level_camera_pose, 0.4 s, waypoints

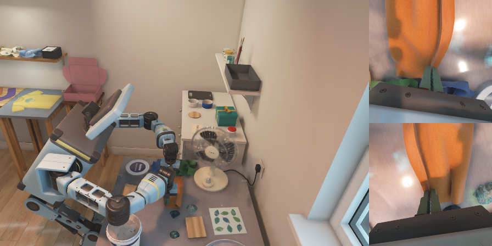R -32 1114 1005, 2 100 7, 100 -2 5, 4. L -24 1114 1197, 0 100 -5, -99 0 16, 3. Base. Camera 1129, 3 52 86, 100 -6 0
R492779501502600507600498505004 L494779549500600495401500516003 B500500500

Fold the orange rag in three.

R492776501503600509600497499001 L494776549502600491400503508003
